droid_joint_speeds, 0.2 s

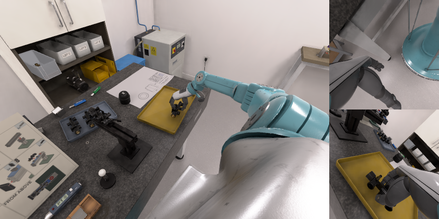R joints 15 63 -18 62 103 -52 -63, 425 -550 900, 0 0 -100, 88 47 1, 27, tips 15 26 124, 22 68 125, 4 68 125. L joints -26 29 -32 63 -1 -17 43, 9 325 582, -47 0 -88, -88 0 47, 96, tips 15 12 123, 21 -106 124, 4 -106 125. Torso joints 417. Base. Head -48 45. Camera 90 -61 1476, 47 -53 -71, -74 -67 0

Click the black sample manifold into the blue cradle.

[-0.32, 0.50, 0.15, 0.63, -0.03, 0.25, 0.91, 0.87, 0.000, 0.000, 0.000, 0.000, 0.000, 0.000, 0.000, 0.000, 0.000, 0.00, 0.00, 0.00, 0.00, 0.00, 0.00, 0.00, 0.00, 0.000, 0.000, 0.000, 0.000, 0.000, 0.000, 0.000, 0.000, 0.000, 0.000, 0.000, 0.000, 0.00, 0.00, 0.00]
